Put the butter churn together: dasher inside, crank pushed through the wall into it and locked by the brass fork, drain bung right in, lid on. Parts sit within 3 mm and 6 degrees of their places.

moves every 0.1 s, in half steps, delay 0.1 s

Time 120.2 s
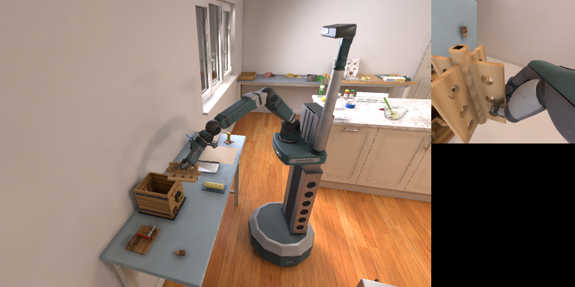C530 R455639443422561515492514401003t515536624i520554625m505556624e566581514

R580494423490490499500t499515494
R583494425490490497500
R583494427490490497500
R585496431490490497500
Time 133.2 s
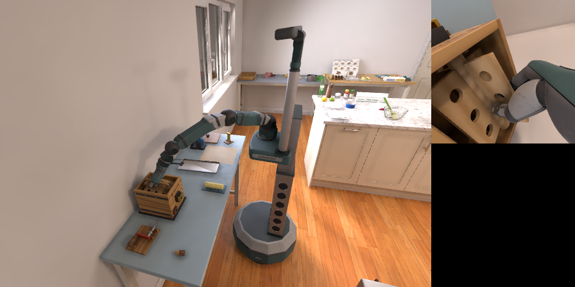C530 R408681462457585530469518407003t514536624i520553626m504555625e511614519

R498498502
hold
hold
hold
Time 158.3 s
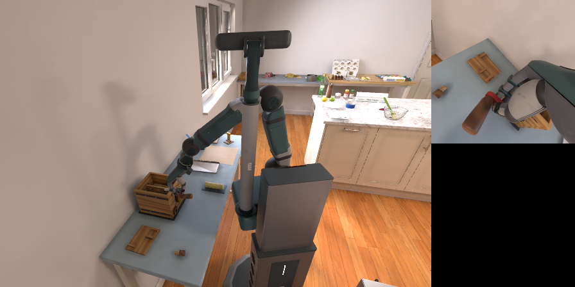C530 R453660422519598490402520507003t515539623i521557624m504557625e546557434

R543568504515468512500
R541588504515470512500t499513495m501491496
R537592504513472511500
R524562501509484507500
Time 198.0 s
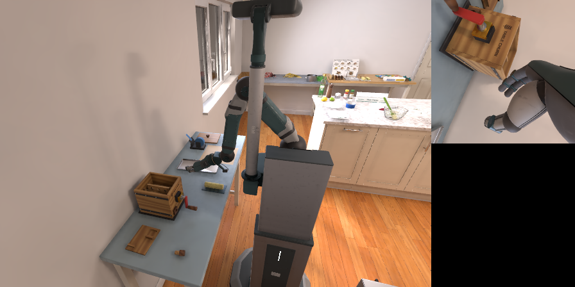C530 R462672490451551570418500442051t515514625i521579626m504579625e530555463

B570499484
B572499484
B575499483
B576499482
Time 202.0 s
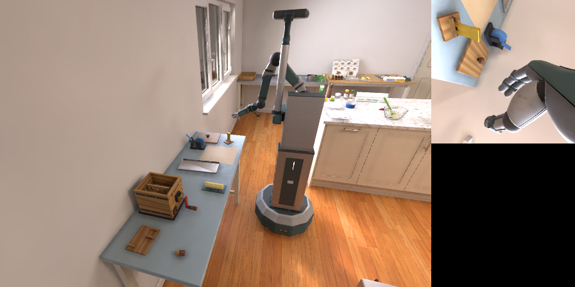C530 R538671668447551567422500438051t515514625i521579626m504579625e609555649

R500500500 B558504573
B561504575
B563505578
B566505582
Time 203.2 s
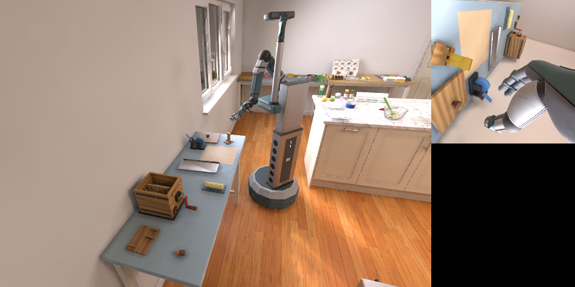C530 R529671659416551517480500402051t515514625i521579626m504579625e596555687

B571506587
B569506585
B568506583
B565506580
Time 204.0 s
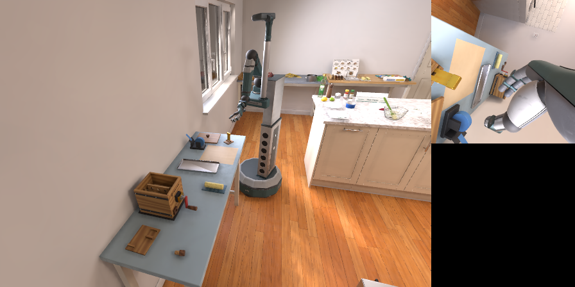C530 R527671649418551476528500404051t515514625i521579626m504579625e573555706

B552504562
B548504555
R500500500 B544503551
B540503545
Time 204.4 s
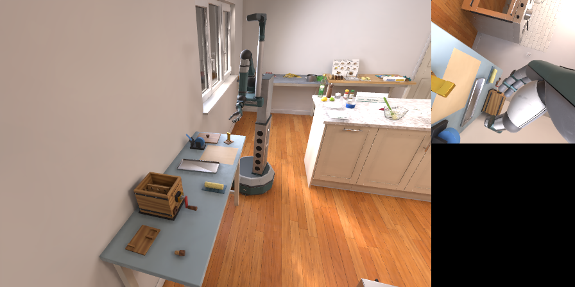C530 R528672645425551459548500412051t515514625i521579626m504579625e560555710

R500500500 B536502539
B532502534
B527501528
B522501522
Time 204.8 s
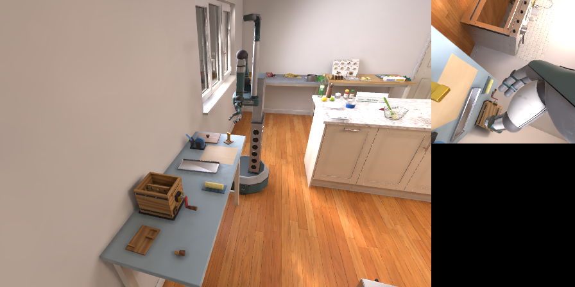C530 R529672643429551451557500418051t515514625i521579626m504579625e554555711

B518501516
R500500500 B513501513
B508501507
hold
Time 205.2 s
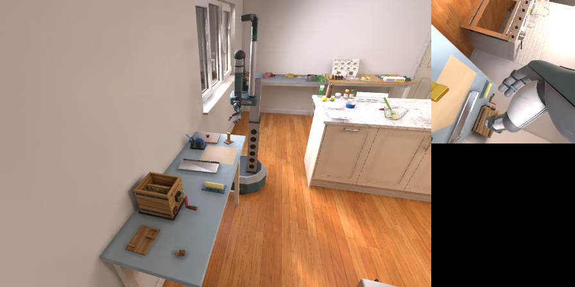C530 R527672642432551448561500421051t515514625i521579626m504579625e548555712

hold
hold
hold
hold
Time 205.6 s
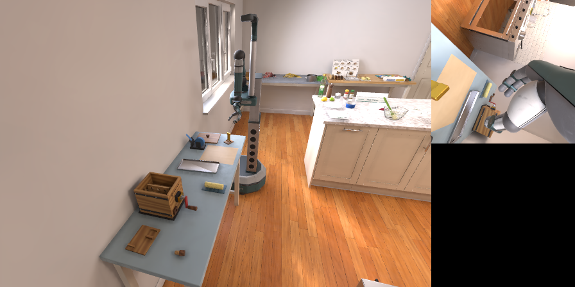C530 R527672642432551448561500421051t515514625i521579626m504579625e548555712

hold
hold
hold
hold
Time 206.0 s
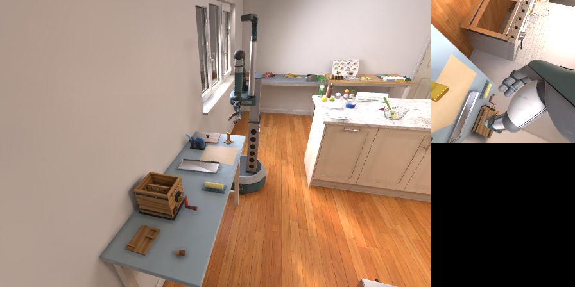C530 R528672642432551448561500421051t515514625i521579626m504579625e548555712

B501500500
B509500504
B521500510
B528500511
B523500503
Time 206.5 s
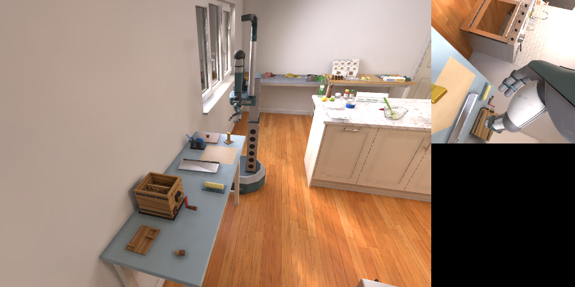C530 R527672641434551445564501423051t515514625i521579626m504579625e543555712

hold
hold
hold
hold
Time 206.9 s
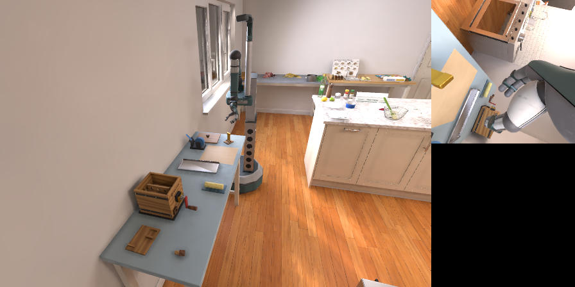C530 R522672643433551446563500423051t515514625i521579626m504579625e540555713

hold
hold
hold
hold
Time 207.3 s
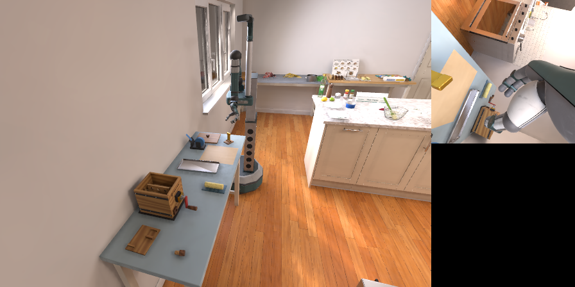C530 R522672642434551446564500423051t515514625i521579626m504579625e541555713

hold
R502532504
R507564507500498502500
R507578505
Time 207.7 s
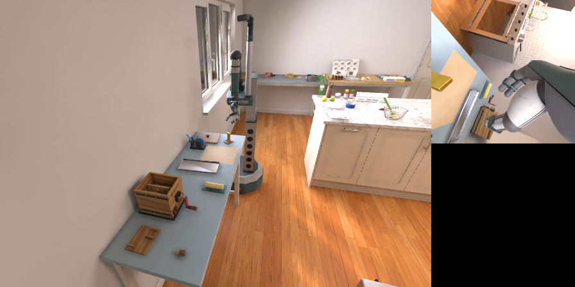C530 R523676643434551445564500423051t515514625i521579626m504579625e540560707

R505572506498498502500
R505562508
R507554507
R504532504
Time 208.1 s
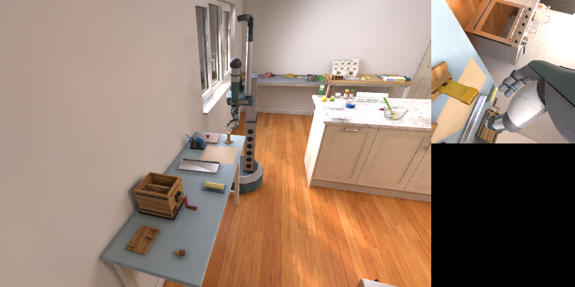C530 R524689644434550444565501424051t515514625i521579626m504579625e539570699

R502512502
hold
hold
R496514496500500502500
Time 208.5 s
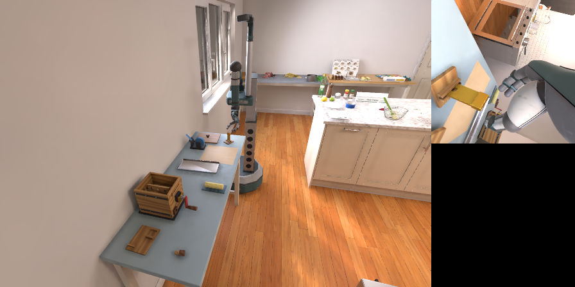C530 R524693644434550444565500424051t515514625i521579626m504579625e539574696

R491528491
R489534489498500502500
R489530491498502502500
R491526493
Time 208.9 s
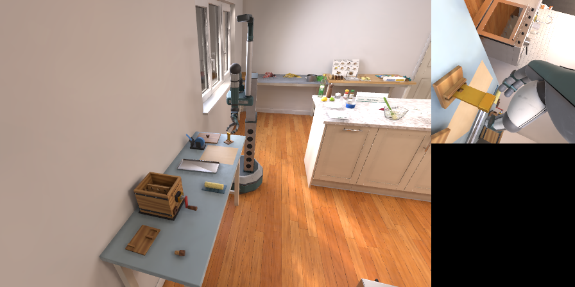C530 R523697643433549444565501424051t515514625i521579626m504579625e538579693

R493520495
R496512496
hold
hold
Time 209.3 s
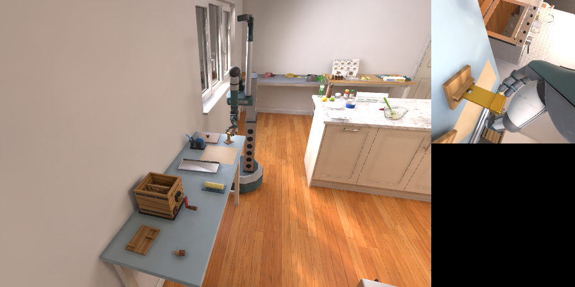C530 R521702641432548444564501423051t515514625i521579626m504579625e537584691

R502500500
Rt500506500i500495500m500495500
hold
Rt500506500i500495500m500495500
Rt500505500i500494500m500495500
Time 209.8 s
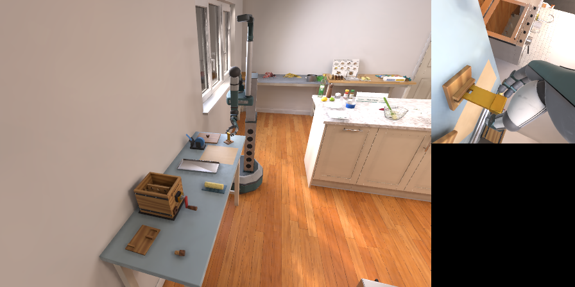C530 R521702641433548444564501423044t515517625i521576626m504576625e537584691

Rt500504500i500494500m500495500
Rt500505500i500494500m500495500
Rt500505500i500494500m500495500
Rt500500499i500499500m500495500
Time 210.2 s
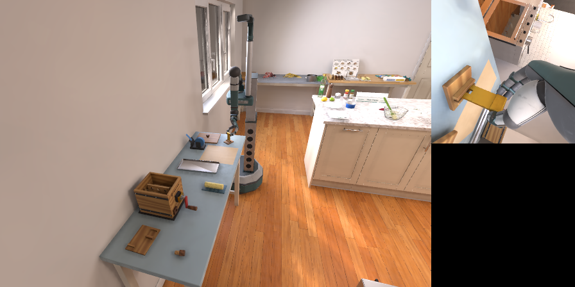C530 R521702641433548444564501423032t515523625i521569626m504570625e537584691

Rt500503499i500497499m500499499
Rt500509498i500495498m500499499
Rt501515497i500492498m500498499
Rt501515497i500491498m500497499
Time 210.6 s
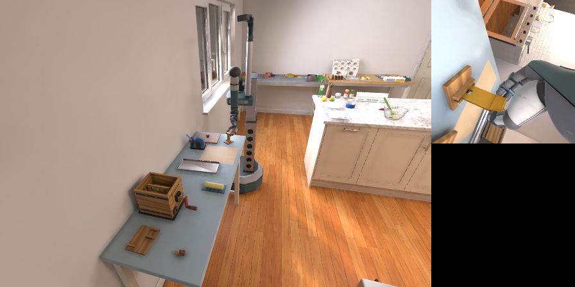C530 R521702641433548444564501423031t515522624i521568625m504569625e537584691

R500496500m500496499
R500484500
R500466498
R497452492
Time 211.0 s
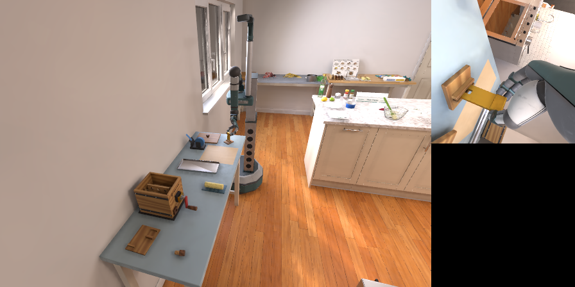C530 R521700641433548444564501423030t515524624i522568625m504569625e537581693

R494444481
R490440463
R487438449498502500500
R484434439498502498500
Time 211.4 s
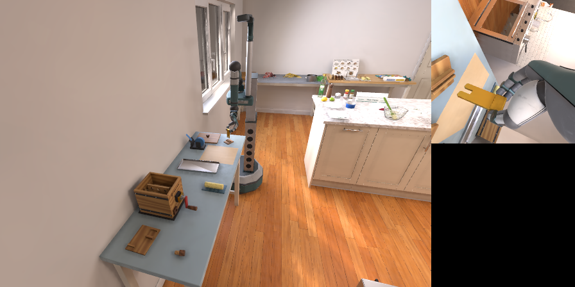C530 R520690637432548445564501423030t515524624i522568625m504569625e538573697

R481430434
R481426432500502498500
R483424431
R483426431498502498500
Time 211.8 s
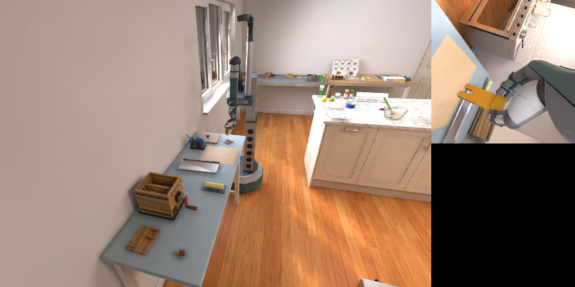C530 R516676624432549445563500422030t515524624i522568625m504569625e538564704

R483432437498502498500
R490456461
R499482486
R502496500
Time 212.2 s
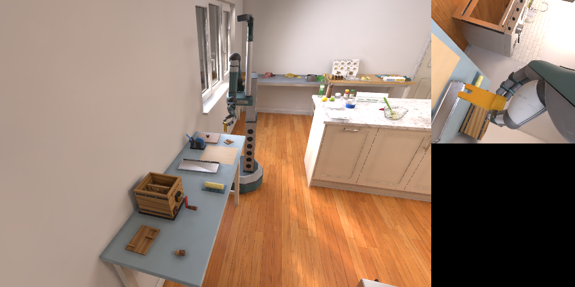C530 R513663612432549446562499421030t515524624i522568625m504569625e538560708

hold
hold
B498500497
B494500492
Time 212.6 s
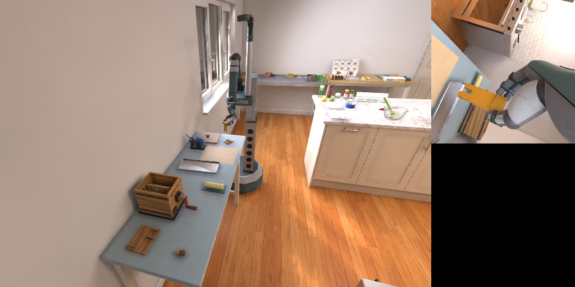C530 R513663611432549446562499421030t515524624i522568625m504569625e539560708

B490500486
B485500479
R500500500 B481500473
R498500500 B477501467
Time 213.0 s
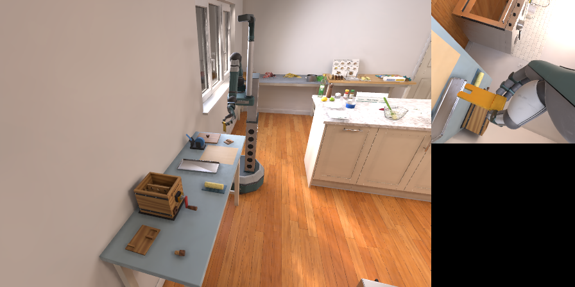C530 R511663613430549449558499419030t515524624i522568625m504569625e540560709

B473501462
B468501457
B465502453
R502498502 B461502447
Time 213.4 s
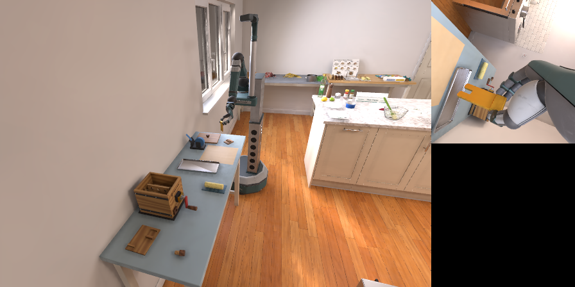C530 R505663617423549458547499412030t515524624i522568625m504569625e547560709

R498498502 B458502443
B455503439
B452503434
B449503431
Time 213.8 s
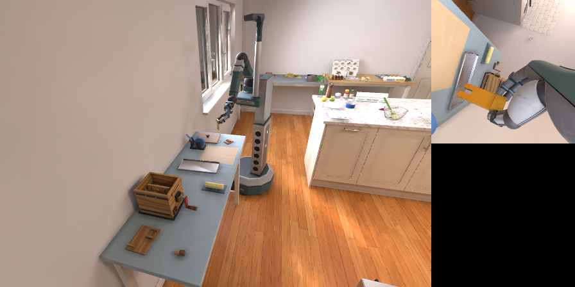C530 R497663625417549473531499405030t515524624i522568625m504569625e555560708

B446504428
B443504423
R498500502 B441504422
B439505419
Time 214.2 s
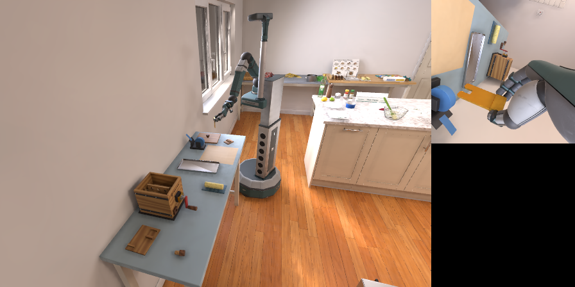C530 R491663636413549491509499400030t515524624i522568625m504569625e565560704

B438505415
B437505415
R500498500500500500500 B436505415
B435506412
